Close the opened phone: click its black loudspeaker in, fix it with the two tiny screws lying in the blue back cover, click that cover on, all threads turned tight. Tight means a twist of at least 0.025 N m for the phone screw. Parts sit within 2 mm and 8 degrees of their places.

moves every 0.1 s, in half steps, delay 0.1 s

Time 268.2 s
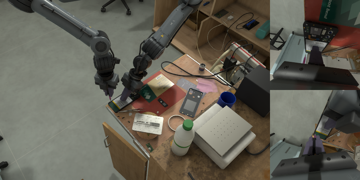C554 R467719403501600500597499475011e409603420 L482733405456583464563500422000e559648481

hold
hold
hold
R500506503501534502500
R501506502501566502500
R500506500500578500500
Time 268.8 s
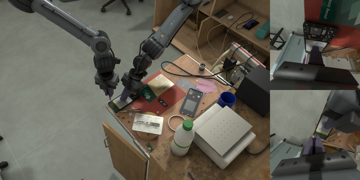C554 R467719403500600500592500462011e409603420 L482733405456583464563500422000e559648481

R498506501500574500500
R498506501500546500500
R498506501500518500500
hold
hold
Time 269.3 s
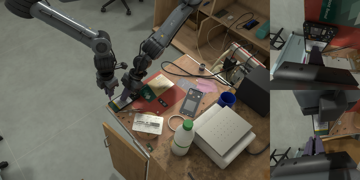C554 R467719403500600500569500427011e407607418 L482733405456583464563500422000e559648481

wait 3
R498506501500546500500
R500506500500590500500
R500506500500604500500
R500506500500606500500
R498506501502606499500
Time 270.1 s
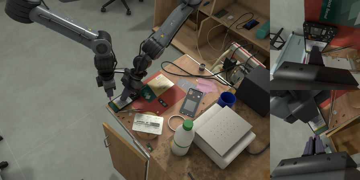C554 R467719403500600499522500403011e405612417 L482733404456583464563500422000e559648481

R497506500502600499500
R497506500500562500500
R498506501500522500500
hold
hold
